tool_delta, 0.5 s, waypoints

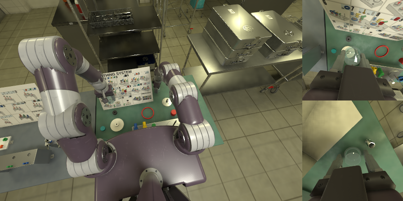R 57 869 581, 0 100 0, 32 -1 95, 67. L -269 665 363, 0 100 1, 98 0 20, 45. Base. Camera 889, 0 88 47, 100 0 0

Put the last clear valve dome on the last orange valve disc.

R499500491500500500469 L500500500500500500490 B500500500
